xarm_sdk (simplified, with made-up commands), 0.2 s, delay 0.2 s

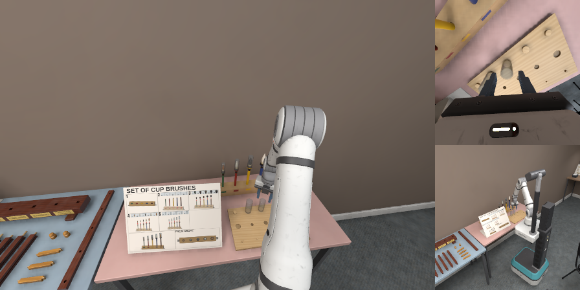R 501 -222 117, 0 1 -100, -62 -79 -1, 48. Base. Camera 11 131 819, 81 -18 -56, -22 -98 0
arm.set_servo_cartesian([500.7, -222.4, 116.7, -179.7, 0.5, -38.1])
arm.set_gripper_position(368)
base.move(0.0, 0.0, 0.0)

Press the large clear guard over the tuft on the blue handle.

arm.set_servo_cartesian([501.6, -221.4, 101.4, -179.8, 0.5, -38.1])
base.move(-0.2, 0.0, 0.0)
